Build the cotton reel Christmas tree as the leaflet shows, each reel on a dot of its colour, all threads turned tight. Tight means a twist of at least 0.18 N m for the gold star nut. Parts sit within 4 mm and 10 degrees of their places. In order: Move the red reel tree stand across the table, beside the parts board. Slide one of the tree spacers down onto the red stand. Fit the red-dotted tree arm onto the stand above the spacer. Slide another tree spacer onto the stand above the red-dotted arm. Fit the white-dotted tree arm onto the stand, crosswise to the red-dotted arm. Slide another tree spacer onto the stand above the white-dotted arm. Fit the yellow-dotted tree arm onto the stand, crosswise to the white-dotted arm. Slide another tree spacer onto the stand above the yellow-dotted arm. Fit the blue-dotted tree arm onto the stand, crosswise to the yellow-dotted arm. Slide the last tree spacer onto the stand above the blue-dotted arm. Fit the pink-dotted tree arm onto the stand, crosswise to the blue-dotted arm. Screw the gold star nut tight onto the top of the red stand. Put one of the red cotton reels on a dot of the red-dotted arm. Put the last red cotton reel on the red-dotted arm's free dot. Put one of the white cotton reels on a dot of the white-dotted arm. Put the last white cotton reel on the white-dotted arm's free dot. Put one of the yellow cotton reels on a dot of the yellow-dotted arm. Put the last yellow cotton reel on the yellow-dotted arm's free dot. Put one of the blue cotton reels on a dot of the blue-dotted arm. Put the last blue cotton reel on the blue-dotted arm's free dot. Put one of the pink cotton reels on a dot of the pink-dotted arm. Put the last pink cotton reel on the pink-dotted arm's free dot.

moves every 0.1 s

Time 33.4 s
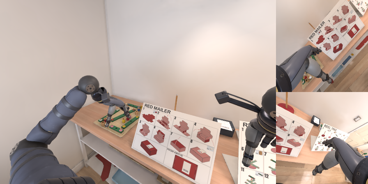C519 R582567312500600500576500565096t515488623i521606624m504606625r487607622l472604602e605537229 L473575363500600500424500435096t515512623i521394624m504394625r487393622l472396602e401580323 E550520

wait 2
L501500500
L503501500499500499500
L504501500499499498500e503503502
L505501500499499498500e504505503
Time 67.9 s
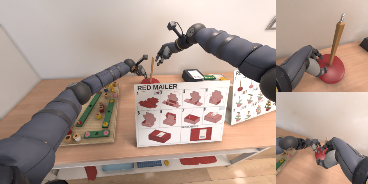C541 R525568394451587494489501599019t515523625i515570625m506543574r490540566l479539560e580534298 L511611422557582506511500401019t515477624i515430625m506457574r490460566l479461560e438571329 E514542

R500499500
hold
hold
hold
hold
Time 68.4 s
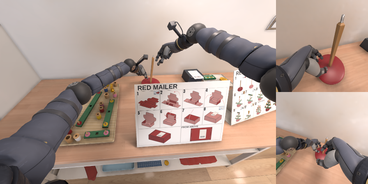C541 R525567394451587494489500599019t515523625i515570625m506543574r490540566l479539560e581534298 L511611422557582507511500401019t515477624i515430625m506457574r490460566l479461560e438571329 E514542

hold
L505503500499499500500
L510507501499497500500
L513509501500496500500
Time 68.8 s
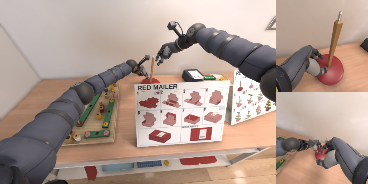C541 R525567394451587494489500599019t515523625i515570625m506543574r490540566l479539560e581534298 L514613422557582508514500401019t515477624i515430625m506457574r490460566l479461560e440571330 E514542

L513509501500497500500
L511508501
L509507501500499500500
L509506501
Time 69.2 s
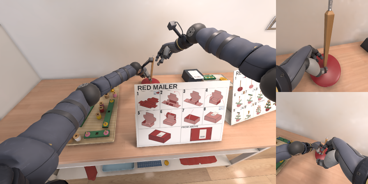C541 R525567394451587494489500599019t515523625i515570625m506543574r490540566l479539560e581534298 L519616423557582509516499401019t515477624i515430625m506457574r490460566l479461560e447573329 E514542

L508506501
L506503501
L502501500
hold
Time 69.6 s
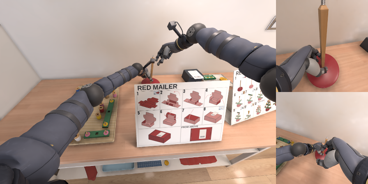C541 R525567394451587494489500599019t515523625i515570625m506543574r490540566l479539560e580534298 L521617423557582509516499401019t515477624i515430625m506457574r490460566l479461560e450573329 E514542

hold
Lt500496500i500504500
Lt500495500i500505500
Lt500495500i500505500
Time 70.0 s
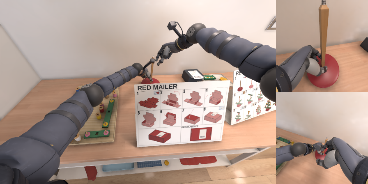C541 R525567394451587494489500599019t515523625i515570625m506543574r490540566l479539560e581534298 L521617423557582509516499401014t515474624i515433625m506457574r490460566l479461560e450573329 E514542

Lt500496500i500505500
Lt500496500i500505500
Li500505500
Lt500496500i501505500
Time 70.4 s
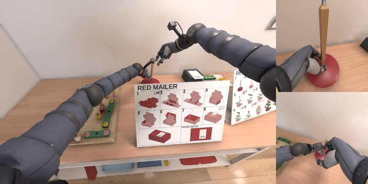C541 R525567394451587494489500599019t515523625i515570625m506543574r490540566l479539560e581534298 L521617423557582509516499401007t515469624i515439626m506457574r490460566l479461560e450573329 E514542

Lt500496500i501505500
Lt500496500i500501500
Lt500496500
Lt500496500
Lt500496500
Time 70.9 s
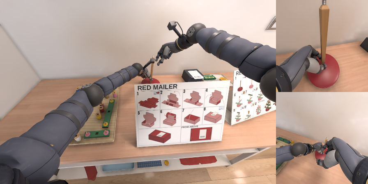C541 R525567394451587494489500599019t515523625i515570625m506543574r490540566l479539560e581534298 L521617423557582509516500401001t515464625i516439626m506456574r490460566l479461560e450573329 E514542

Lt500493498i501510497l500500499
Lt502477490i505526489m500500497r500500497l500500497
Lt505464480i508539478l501500497
Lt506461477i509540475m500500497r500500497
Lt506461477i509540475m500500497r500500497l501499498
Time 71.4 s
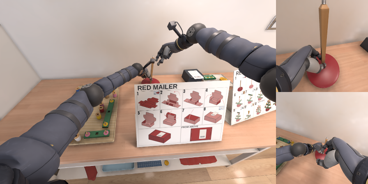C541 R525567394451587494489500599019t515523625i515570625m506543574r490540566l479539560e581534298 L521617423557582509517499401000t516462624i516442625m506456571r490460563l479461557e450573329 E514542

Lm500500497l501500498
Li509541474m500500497r500500497l500500498
Lm500500497r500500497l500500498
hold
Lm500500497r500499497l500499498
hold
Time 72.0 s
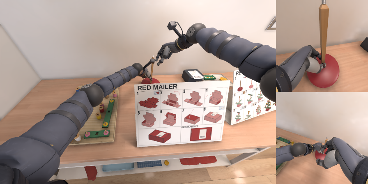C541 R525567394451587494489500599019t515523625i515570625m506543574r490540566l479539560e581534298 L521617423557582509517500401000t516462624i516442625m506456566r491459558l479460553e450573329 E514542

Lm500500497l500499498
Lr499499499
hold
Lm500499498r499499499l500499499
L498499497e494497502
L497499495
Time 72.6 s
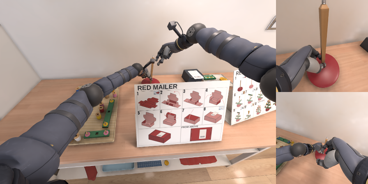C541 R525567394451587494489500599019t515523625i515570625m506543574r490540566l479539560e580534298 L521617423557582509517500401000t516461623i516441626m506455563r490458556l478458551e449573329 E514542

L496499493
L495499490
L492499485t504465479i509544472r500499499
L489499481t504467480
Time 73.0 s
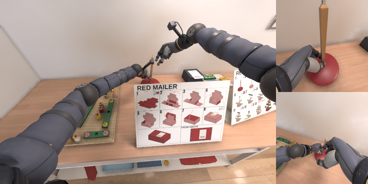C541 R525568394451587494489501599019t515523625i515570625m506543574r490540566l479539560e580534298 L519617419557582510517500401000t517455621i516435627m506455562r490458556l478458551e443573328 E514542

L487499477t504469480i509548472
L485500475
L484500474t504475483
L484500474
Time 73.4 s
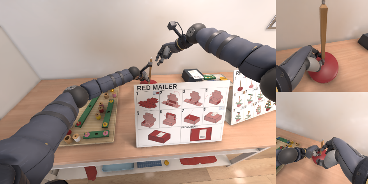C541 R525568394450587494489501599019t515523625i515570625m506543574r490540566l479539560e580534298 L516617411557582510516501401000t517448618i516428627m506455562r490457556l478458551e432575327 E514542

L484500475e473500495
L485500475
L485500474
L485500474t504479486
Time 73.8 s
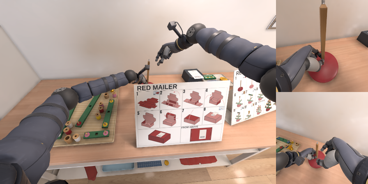C541 R525568394450587494489501599019t515523625i515570625m506543574r490540566l479539560e580534298 L512617402557582510516501401000t517446618i516427627m506455562r490457555l478458551e422576325 E514542

L485500474
L486500474
L487500475i509557471
L488500478
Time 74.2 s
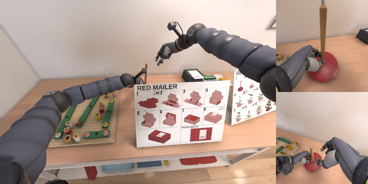C541 R525568394450587494489501599019t515523625i515570625m506543574r490540566l479539560e580534298 L507617394557582510516501401000t516445617i516426627m506455562r490457555l478458551e414577322 E514542

L491500485t504481487
L495500492
L497500496e499496501
L498500497
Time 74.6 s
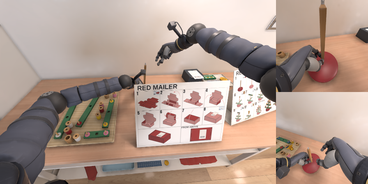C541 R525568394451587494489501599019t515523625i515570625m506543574r490540566l479539560e580534298 L506617392557582510516500401000t516446617i516426627m506455562r490457555l478458551e413577321 E514542

L498500498t505480486
R500499499 L499500498
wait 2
Lt506478484i510555472
hold
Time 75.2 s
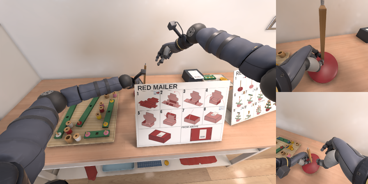C541 R525567394451587494489500599019t515523625i515570625m506543574r490540566l479539560e581534298 L507617392557582509516500401000t514447618i515428627m506455562r490457555l478458551e413576322 E514542

hold
R493505501 L499501501
R486511503 L499501503
R480516505500500501500 L498501505t507475483i510553473
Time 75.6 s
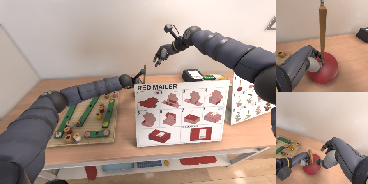C541 R521570395450587494489500599019t515523625i515570625m506543574r490540566l479539560e579535300 L506617393557582509516500401000t514450618i515431627m506455562r490457555l478458551e413576323 E514542

R479518506 L498501506
R481517504e488504504 L498501507i509550475
R484515503501501500500 L498501508
R486513502
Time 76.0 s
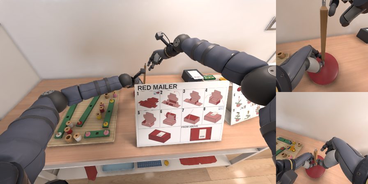C541 R513577397450586495490499599019t515523625i515570625m506543574r490540566l479539560e574538302 L506617394557582509516500401000t514452619i515433627m506455562r490457555l478458551e414576323 E514542

R487513501
R488512501 Li509547476
R489510500
R494505500
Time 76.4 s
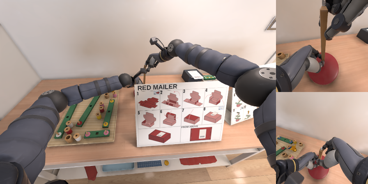C541 R508582396450586495490499599019t515523625i515570625m506543574r490540566l479539560e571540303 L506617395557582509516500401000t514452619i515433627m506455562r490457555l478458551e414576323 E514542

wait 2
Lt508470481
R500501501
hold
R500501502
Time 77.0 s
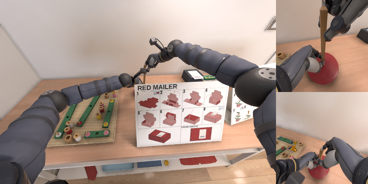C541 R508582396450586495490499599019t515523625i515570625m506543574r490540566l479539560e571540303 L506617395557582509516500401000t514452619i515433627m506455562r490457555l478458551e414576323 E514542

R501501502 Lt508470480
R500501501
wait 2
Rt500506500i500496500 Lt508469479
hold
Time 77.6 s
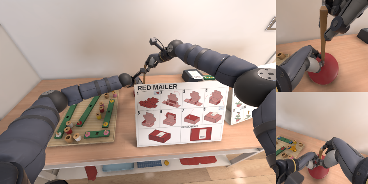C541 R508582396450586495490499599016t515526625i515569625m506543574r490540566l479539560e571540303 L506617395557582509516500401000t514452619i515432627m506455562r490457555l478458551e414576323 E514542

Rt500506500
Rt500505500i500496500
Rt500505500i500496500
Rt500505500i500501500
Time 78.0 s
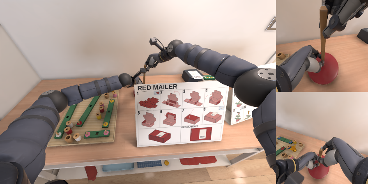C541 R508582396450586495490499599008t515532625i515566626m506543574r490540566l479539560e571540303 L506617395557582509516500401000t514451619i515432627m506455562r490457555l478458551e414576323 E514542

Rt500505500
Rt500505500
Rt500505500
Rt500505500 Lt509469478
